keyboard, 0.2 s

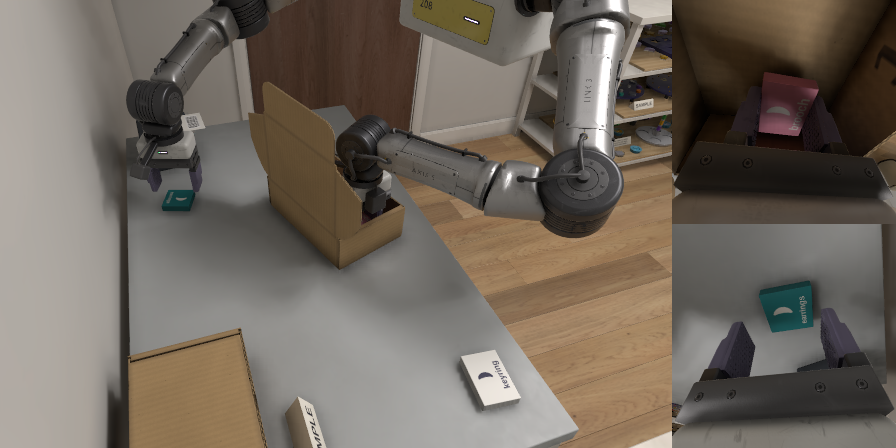R -314 578 784, 0 100 0, -100 0 1, 71. L 51 601 691, 0 100 0, 80 -1 60, 44. Base. Camera 633, 0 66 75, 100 -1 0

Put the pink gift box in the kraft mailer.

L> f10 z10
